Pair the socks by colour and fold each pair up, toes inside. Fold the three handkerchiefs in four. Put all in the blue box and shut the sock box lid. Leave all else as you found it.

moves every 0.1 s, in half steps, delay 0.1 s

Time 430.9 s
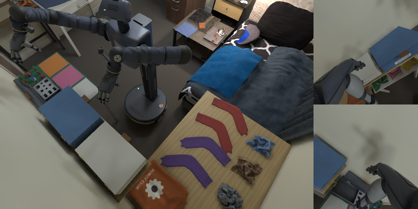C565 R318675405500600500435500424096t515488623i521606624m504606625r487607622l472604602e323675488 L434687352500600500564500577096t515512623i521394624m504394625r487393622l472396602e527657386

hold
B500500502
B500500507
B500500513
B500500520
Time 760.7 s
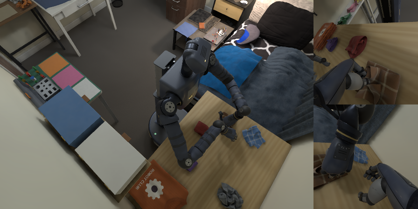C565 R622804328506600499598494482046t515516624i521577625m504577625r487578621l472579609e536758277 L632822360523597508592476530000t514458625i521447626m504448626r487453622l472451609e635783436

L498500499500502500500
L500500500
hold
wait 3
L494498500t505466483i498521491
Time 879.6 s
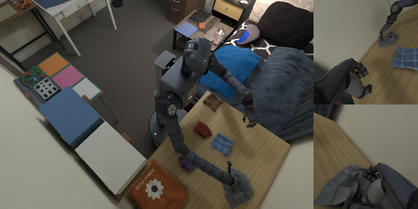C565 R636828248522597493593477472050t515514624i521579626m504579625r487579621l473582610e535784297 L660801349508597476469525592030t515475624i521431625m504431625r488430621l472428609e628785456

R511502518 L503502505
R514502520t501499501 L503502505
R516502521 L503500505
R517502523t501500501 L506502505
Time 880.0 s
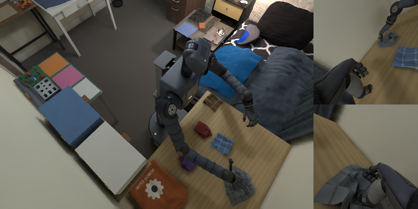C565 R639828252522597493593477471051t515513624i521579626m504579625r487579621l473582610e536785299 L661802350509597476468526591030t515475624i521431625m504431625r488430621l472428609e628785457

R517504523 L506502505
R520504525500502500500 L505502507
R521504528 L505502507498500499500
R522504530e508502507 L506504508
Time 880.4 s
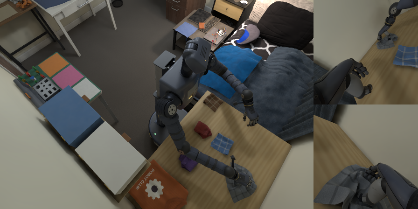C565 R643828258522597493593477470050t515514624i521579626m504579625r487579621l473582610e539786302 L662802352509596475468527591030t515475624i521431625m504431625r488430621l472428609e628784459

R522504530e506498500 L506504508
R522504530e509498505 L508502507
R524504531501502498500 L508502507
R525504532 L506502508497500500500
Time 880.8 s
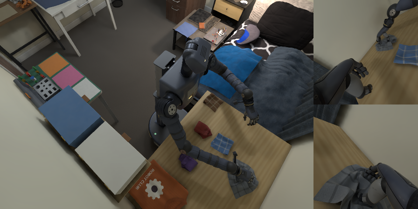C565 R647828263521597493593477470050t515514624i521579626m504579625r487579621l473582610e540786302 L663803353510596475468527591030t515475624i521431625m504431625r488430621l472428609e628784460

R525504532 L506502508
R525504532500502500500 L506504508
R525504532 L506504508
R525504532 L506502508498498499500
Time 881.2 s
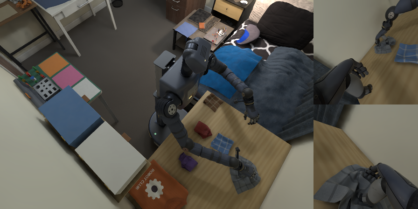C565 R653828270521597493592477469050t515514624i521579626m504579625r487579621l473582610e544786306 L664803355509596474468528591030t515475624i521431625m504431625r488430621l472428609e627783462

R525504532 L506502508
R525504532 L506502508
R525504532500502500500 L508502507
R524504531 L508504507
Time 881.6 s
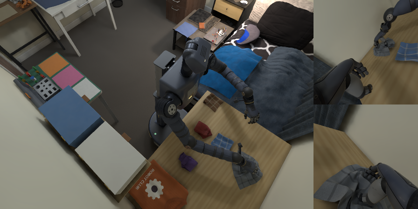C565 R659828278521597493592478468050t515514624i521579626m504579625r487579621l473582610e550786311 L666804357510596473468529590030t515475624i521431625m504431625r488430621l472428609e627782465

R522504530 L506504508
R521504528 L506502508498500499500
R521504528500502500500 L505502507
R519504527e513496509 L505504507
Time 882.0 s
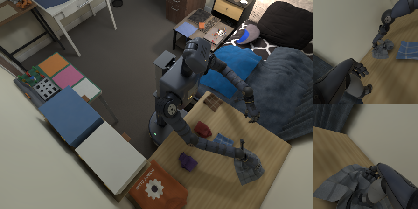C565 R663828284521598493592478468050t515514624i521579626m504579625r487579621l473582610e553785314 L667804359511595472468530590030t515475624i521431625m504431625r488430621l472428609e627782466

R520504525e510492498 L506504505
R519504521t502499500e510490498 L506502505
R517504520e510490501 L505500504
R513504519e509492502 L503502505499500502500
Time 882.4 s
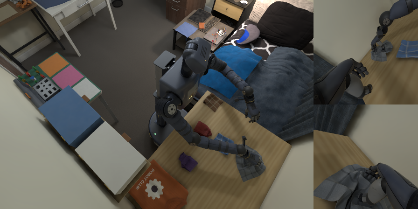C565 R667828290521598493592478467050t515515624i521579626m504579625r487579621l473582610e556783315 L668805360511595472468530590030t515475624i521431625m504431625r488430621l472428609e627781467

R513504516e509494502 L503502505
R513504516498502499500e508494499 L505502504
R510504513e506494500 L503500503498500499500
R505504507e503496500 L502500501
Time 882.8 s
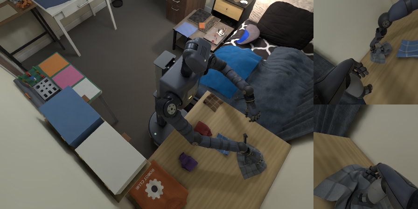C565 R670828293521597492592478467050t515514624i521579626m504579625r487579621l473582610e558782315 L669805361510595472468530590030t515475624i521431625m504431625r488430621l472428609e627781468

Re502500501
hold
Rt501498500
R501502498
R500494497
R498482499
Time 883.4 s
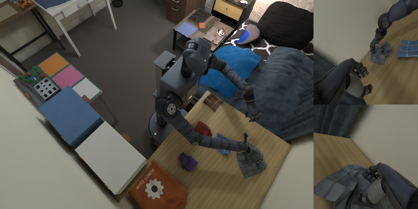C565 R670828294521597492592478467050t515514624i521579626m504579625r487579621l473582610e558781315 L669805361511595471468531590030t515475624i521431625m504431625r488430621l472428609e626781469

R498472499501500498500t500500501
R498466499t499501500
R497464497
R496462499
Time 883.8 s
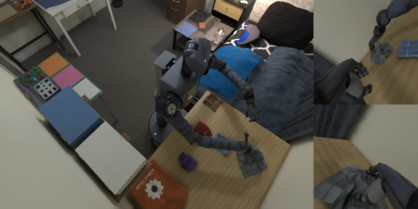C565 R670822293521597492591477467051t515514625i521579626m504579625r487579621l473582610e557781314 L669805361511595471468531590030t515475624i521431625m504431625r488430621l472428609e626781469

R493462499
R493462499t500504500i500496500m500496500r500496500l500498500 L500500500500498500500
R490464497500496500500t500505500i500495500m500495500l500497500 L500500497504496501500
R487466494500492500500t500501500i500499500m500499500l500496500 L498500493506492502500
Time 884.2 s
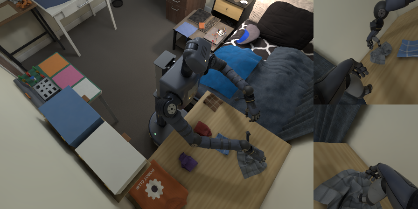C565 R668813293522597492592477467047t515516624i521577626m504577625r487577622l473581610e556781311 L669805361511595472467530589030t515475624i521431625m504431625r488430621l472428609e626781468

R478468489500490503500t500509499i500495499m500498499 L500500484506490502500
R469466487500488503500t500502500i500499500m500499500 L500502476507488504500
R460468482500488500500t500507499i500495499m500497500e462492446 L499502467509486505500
R453470478502486501500t500498500i500501500m500499500e454488440 L497504461509486505500
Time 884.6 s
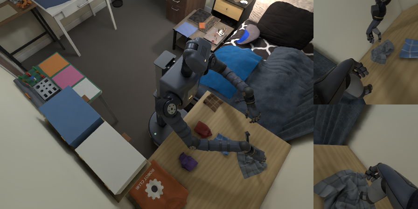C565 R664807291521598493594478474038t515522624i521573625m504575625r487576622l473577610e553781307 L669805358510597477460525588030t515475624i521431625m504431625r488430621l472428609e627783463

R448472474502486501500e454492450 L495504456509486502500
R447474476502486501500 L495506454509488502500
R449478477502486501500 L498506453509486505500
R452480480502486501500t500501500i500498500m500498500r500497500l500498500 L496508452509486505500
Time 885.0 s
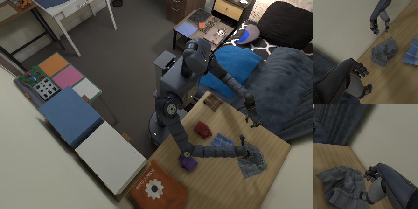C565 R652800286521598496596478485039t515520624i521574625m504574625r487576622l473577610e540779294 L668807348509598485450517585030t515475624i521431625m504431625r488430621l472428609e628788446

R454482479502486501500t500507500i500497500m500499500l500497500 L492510451510484506500
R456484481502486501500t500502500i500498500m500498500l500499500 L492510448511480509500
R456486481500486500500t500508499i500496500m500498500l500499500 L489514443511478509500
R456486481500486500500t500498500i500500501m500499500 L487518441511480509500
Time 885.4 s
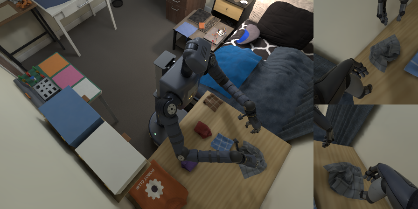C565 R643796282521598499598479493033t515524624i521572625m504573625r487573621l473575610e533778290 L667809338505600493439509579030t515475624i521431625m504431625r488430621l472428609e627789434

R459488483502486501500i500501500 L486520443511480509500
R463490484502486501500 L486522446509480508500e495488429
R469490490500488500500 L488526453509480508500e504480443
R473492495500488500500 L494526464509482508500
